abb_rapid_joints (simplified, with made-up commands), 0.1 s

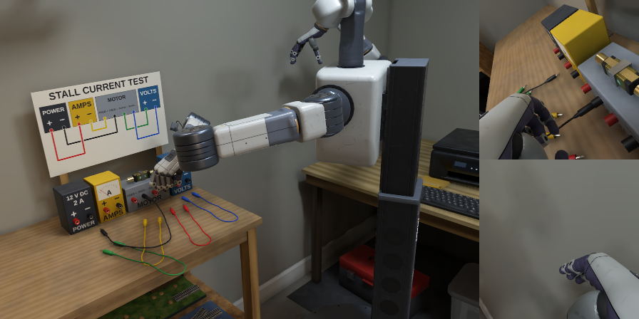R joints -48 82 104 120 99 -106 23, 327 -446 371, 0 0 -100, 100 0 0, 96, tips 15 -12 123, 21 106 124, 4 106 125, -13 107 122, -28 104 102. L joints 83 50 -93 111 50 -102 127, 550 283 73, 10 -4 -99, -42 -91 0, 11, tips 17 -29 106, 17 -66 108, 6 -43 74, -10 -40 64, -22 -39 59. Torso joints 691. Base. Camera -215 1257 614, 43 -83 -35, -90 -44 -6
T_ROB_R: MoveAbsJ [-48.0,82.5,103.6,119.7,98.9,-106.4,23.4], v10, fine, tool0;
T_ROB_R: g_MoveTo 96.0;
T_ROB_R: Set_thumb [14.9,-12.0,123.1];
T_ROB_R: Set_index [21.1,105.6,124.2];
T_ROB_R: Set_middle [3.9,106.3,125.3];
T_ROB_R: Set_ring [-12.6,106.7,121.6];
T_ROB_R: Set_little [-28.1,104.4,102.2];
T_ROB_L: MoveAbsJ [83.0,49.8,-92.9,110.5,49.6,-101.7,126.6], v10, fine, tool0;
T_ROB_L: g_MoveTo 11.0;
T_ROB_L: Set_thumb [17.1,-28.5,106.1];
T_ROB_L: Set_index [17.4,-65.7,107.6];
T_ROB_L: Set_middle [6.2,-43.3,73.7];
T_ROB_L: Set_ring [-9.8,-39.8,64.2];
T_ROB_L: Set_little [-21.7,-39.0,58.8];
Set_torso [690.9];
Set_base [0.0,0.0,0.0];

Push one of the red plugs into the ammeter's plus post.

T_ROB_R: MoveAbsJ [-48.0,82.4,103.6,119.8,98.9,-106.3,23.4], v10, fine, tool0;
T_ROB_L: MoveAbsJ [83.0,53.9,-95.5,120.2,46.7,-98.5,124.3], v400, fine, tool0;
T_ROB_L: g_MoveTo 10.9;
T_ROB_L: Set_thumb [17.2,-28.5,106.1];
T_ROB_L: Set_index [17.4,-65.4,107.5];
T_ROB_L: Set_middle [6.2,-43.2,73.7];
T_ROB_L: Set_ring [-9.8,-39.5,64.8];
T_ROB_L: Set_little [-21.3,-39.1,59.5];
Set_base [0.2,-0.1,0.0];
